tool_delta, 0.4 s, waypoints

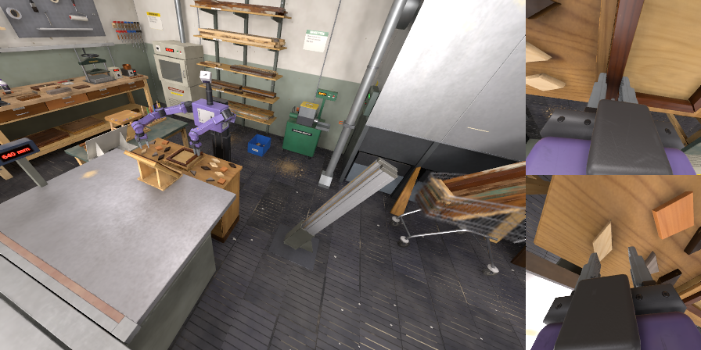R -1037 1050 1562, 0 100 0, 91 -1 42, 49. L -526 1041 1501, 0 100 0, -92 0 39, 24. Base. Camera 1115, 6 64 77, 100 -10 0

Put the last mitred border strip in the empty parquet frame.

R509481508500500517500 L500500500500500500490
